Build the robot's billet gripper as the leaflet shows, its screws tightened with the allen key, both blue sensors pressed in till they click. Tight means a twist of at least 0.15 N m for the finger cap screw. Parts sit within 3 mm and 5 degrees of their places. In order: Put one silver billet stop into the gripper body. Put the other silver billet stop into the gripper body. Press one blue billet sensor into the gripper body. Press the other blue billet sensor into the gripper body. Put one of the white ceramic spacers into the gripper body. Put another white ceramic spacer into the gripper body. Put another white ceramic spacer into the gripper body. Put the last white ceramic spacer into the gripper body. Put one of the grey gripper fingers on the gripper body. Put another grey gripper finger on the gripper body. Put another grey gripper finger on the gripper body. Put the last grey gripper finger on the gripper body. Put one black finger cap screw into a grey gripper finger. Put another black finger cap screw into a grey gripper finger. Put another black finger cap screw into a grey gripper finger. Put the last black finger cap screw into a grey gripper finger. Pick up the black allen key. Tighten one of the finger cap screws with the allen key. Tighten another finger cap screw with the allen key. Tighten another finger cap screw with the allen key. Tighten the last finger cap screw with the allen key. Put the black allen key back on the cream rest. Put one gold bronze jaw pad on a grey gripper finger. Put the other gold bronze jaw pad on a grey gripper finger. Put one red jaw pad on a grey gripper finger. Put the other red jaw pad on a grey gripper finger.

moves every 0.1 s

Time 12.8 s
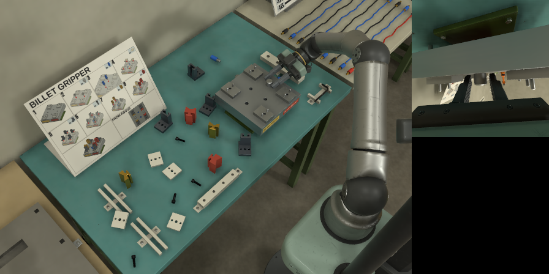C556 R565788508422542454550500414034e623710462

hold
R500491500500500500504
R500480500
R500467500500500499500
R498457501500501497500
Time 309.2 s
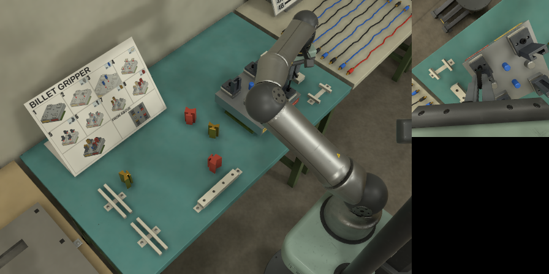C556 R580765493500600500408500461005e544697411

R501500501500443500500
R501500500500443500500
R501500500500442500500e520479498
R500500501500442500500
R500499501500442500500
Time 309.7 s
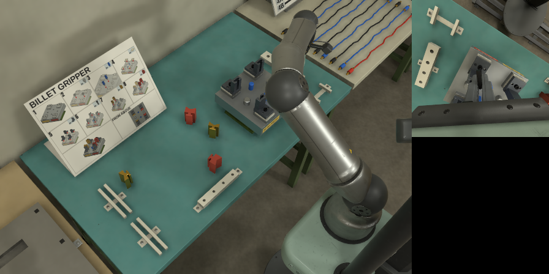C556 R580765494500600500494500400005e554685410

R500499500500442500500
R500500500500442500500e522483499
R500500500500442500500
R500500501500442500500
R500499501500442500500e522488501
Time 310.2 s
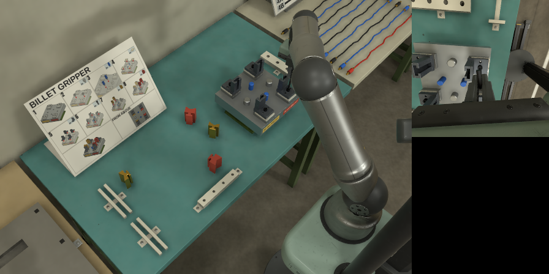C556 R580765494500600500587500451005e568675410

R499499500500442500500
R499500500500442500500
R500500500500442500500
R499500500500442500500e516493502
R499500500500442500500
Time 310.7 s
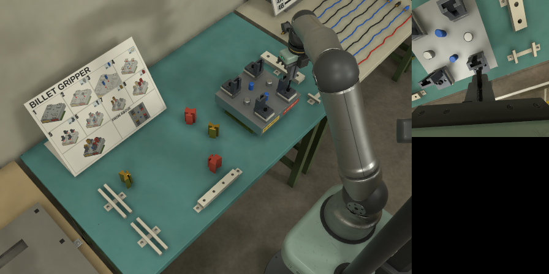C556 R580765494500600500582500557005e579670411

R500500499500442500500
R501500500500443500500
R500500500500443500500
R499500500500442500500e511497502
R500499499500443500500
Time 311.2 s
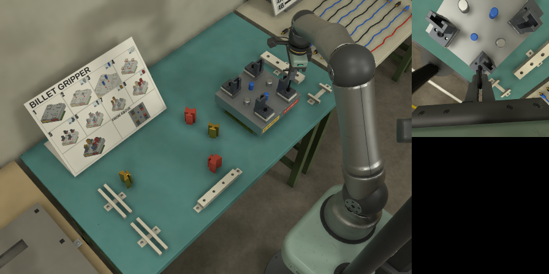C556 R580765494500600500486500599005e587667412

R500500499500448500500
R500501500500456500500
R500502500500474500500
R500503500
R500504500
